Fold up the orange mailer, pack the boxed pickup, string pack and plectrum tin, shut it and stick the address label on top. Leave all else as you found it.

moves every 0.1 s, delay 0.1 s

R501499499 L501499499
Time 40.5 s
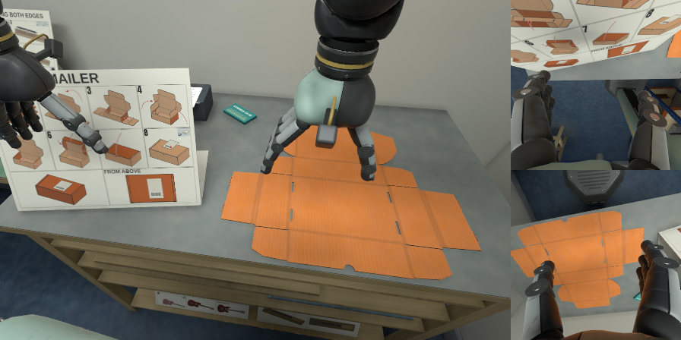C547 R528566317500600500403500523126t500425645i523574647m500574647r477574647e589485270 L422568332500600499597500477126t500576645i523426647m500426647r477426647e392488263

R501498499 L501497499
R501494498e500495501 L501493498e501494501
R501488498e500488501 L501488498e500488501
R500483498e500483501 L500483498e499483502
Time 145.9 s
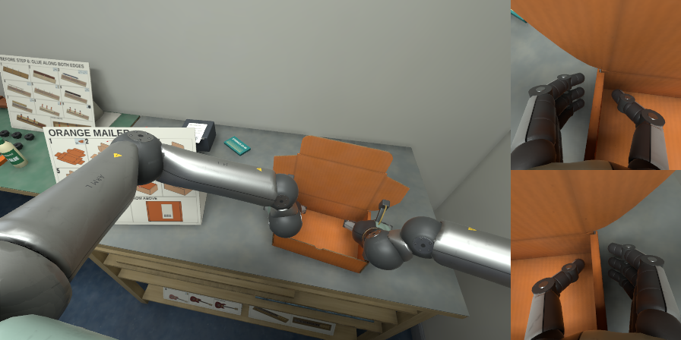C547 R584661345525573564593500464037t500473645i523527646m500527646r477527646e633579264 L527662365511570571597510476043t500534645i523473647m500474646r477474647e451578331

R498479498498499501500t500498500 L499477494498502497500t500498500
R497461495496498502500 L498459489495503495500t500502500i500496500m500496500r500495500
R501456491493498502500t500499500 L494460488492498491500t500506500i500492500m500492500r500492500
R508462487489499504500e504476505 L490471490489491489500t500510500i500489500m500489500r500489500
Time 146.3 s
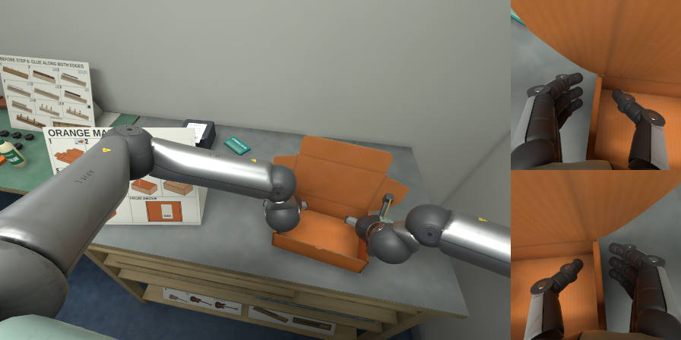C547 R584652343522575563594501466039t500471645i523528646m500528646r477528646e634577263 L527653363515572568596505473045t500534645i523471647m500472646r477471647e446575332

R519472482482501507500e509462502 L487482493487484487500t500512500i500488500m500488500r500488500e490485502
R528481477476503509500e511455497 L485491494486478486500t500512500i500488500m500488500r500488500e494474505
R532484473472503510500e509455494 L483494494485475487500t500512500i500488500m500488500r500488500e496468506
R532486472472503510500e506459496 L483495494485474488500t500513500i500488500m500488500r500488500e496468505
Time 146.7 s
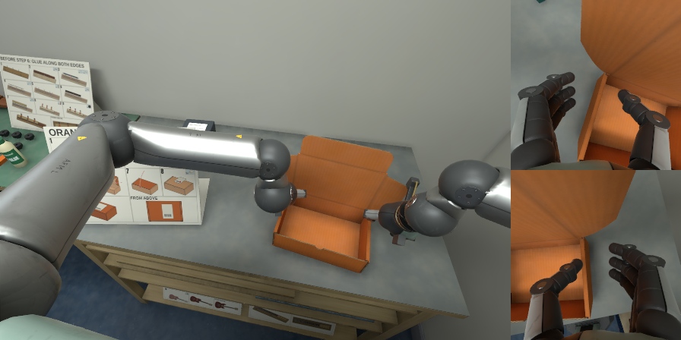C547 R591640336514590542594501465040t500470645i523528646m500528646r477528646e639563263 L523644360517580557598482497069t500545645i523459647m500459647r477458647e441568333

R531486472472503510500e501464500 L483495494485474488500t500513500i500488500m500488500r500488500e495469502
R528485475474503509500e497468505 L482494494485473489500t500513500i500488499m500488500r500488499e495469501
R516490485484502506500e496481506 L482495494486473491500t500513500i500489499m500488500r500489499e496470500
L482495494486472491500t500510500i500490499m500490499r500490499e496470499
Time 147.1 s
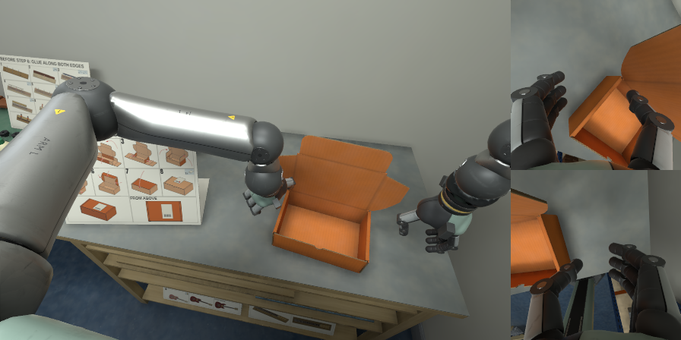C547 R604635323501600503592500461040t500470645i523528646m500528646r477528646e640547261 L515642357511589544586469540097t500560645i523444647m500444647r477444647e438554335

R500499498 L482494494487472492500t500507500i500493500m500494500r500493500e491483498
L482494494487472493500t500503500m500497500e491491498
L482495494487471494500t500499500e493490498
L483495495488471495500e493493498
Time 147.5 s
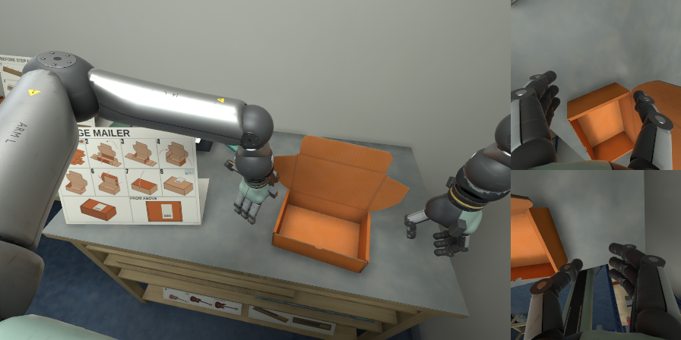C547 R606634322499600498592500460040t500470645i523528646m500528646r477528646e639545261 L507640354507595529557472577117t500569645i523434646m500434647r477434646e434545334

L482495495488470496500e492489497
L483495494489470497500e494488497
L483495494489470499500e498490498
L482495494489470500500e499488498
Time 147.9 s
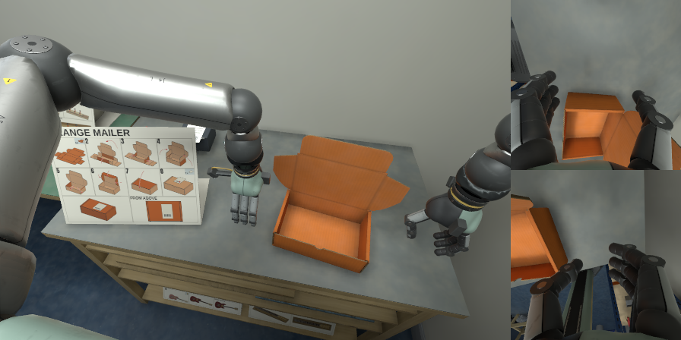C547 R606634322499600498592500461040t500470645i523528646m500528646r477528646e640545261 L500638352503599514514486598115t500567645i523434647m500434647r477434647e431539332

L483495494490470501500e497486497
L484496494491473501500e497495498
L490497496494483501500
hold
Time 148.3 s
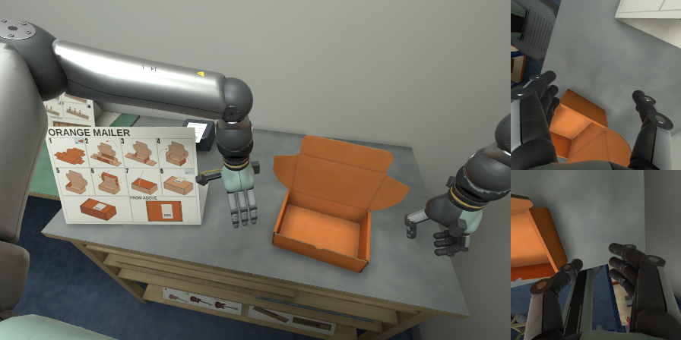C547 R606634322499600498592500460040t500470645i523528646m500528646r477528646e640545261 L493636349499600499470501595115t500567645i523434647m500434647r477434647e428535331

hold
hold
hold
hold
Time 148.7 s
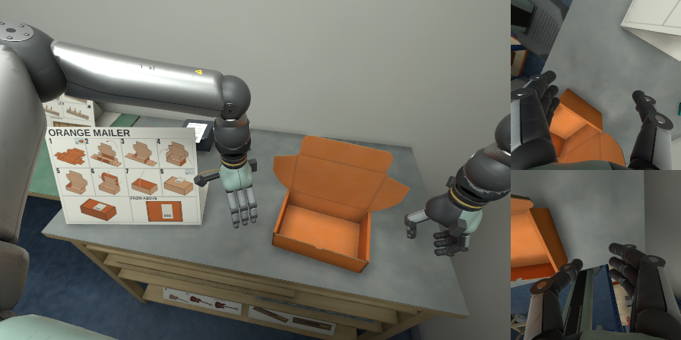C547 R606634322499600498592500460040t500470645i523528646m500528646r477528646e640545261 L492636349499600497465503594115t500567645i523434647m500434647r477434647e428535331

R499499498
hold
hold
hold
B500502497
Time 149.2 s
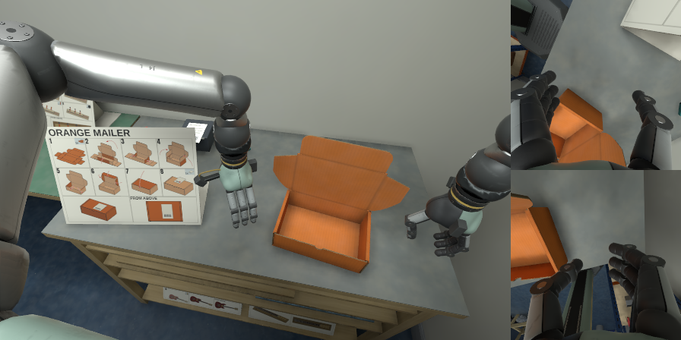C547 R606634322499600498592500460040t500470645i523528646m500528646r477528646e640545261 L492636349499600497465503594115t500567645i523434647m500434647r477434647e428535331

B499510489
B498521477
B497531466
B496541456
